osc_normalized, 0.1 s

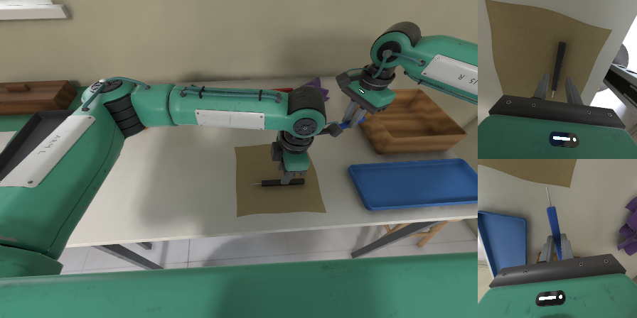R 549 -349 112, 0 1 -100, 93 37 0, 15. L 413 -140 59, 0 0 -100, -100 0 0, 34. Head -3 53. Camera 129 -6 509, 60 -3 -80, -5 -100 0

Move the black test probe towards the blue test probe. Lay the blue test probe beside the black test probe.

[-0.005, 0.007, -0.003, -0.006, 0.001, -0.014, 0.85, -0.004, 0.035, 0.013, 0.000, 0.000, 0.000, 0.38, 0.000, 0.000]
